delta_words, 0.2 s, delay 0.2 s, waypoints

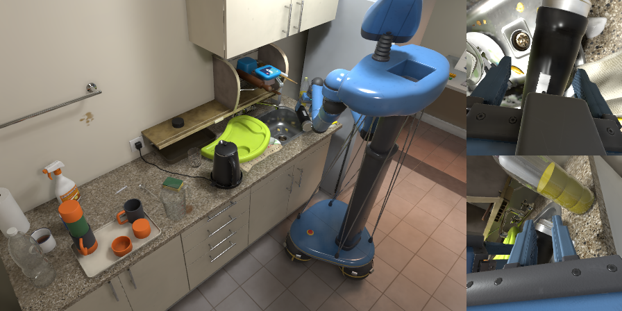R 597 1200 2007, -90 17 40, 39 72 57, 24. L 475 1219 1911, -24 96 15, 97 22 12, 88. Base. Camera 2167, 0 65 76, 100 0 0

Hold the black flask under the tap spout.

R down 1 ccw 1 tipright 1 L right 2 down 13 near 3 tipaway 0 B500500500
